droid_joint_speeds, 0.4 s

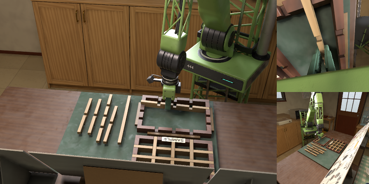R joints -5 31 142 -1 7 66, 552 40 25, 0 0 -100, -86 -51 0, 11. Torso joints 566. Camera 1513 613 954, -64 -48 -60, -61 80 0

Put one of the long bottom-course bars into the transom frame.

[-0.01, 0.00, 0.01, 0.00, -0.01, 0.01, 1.00, 0.000]
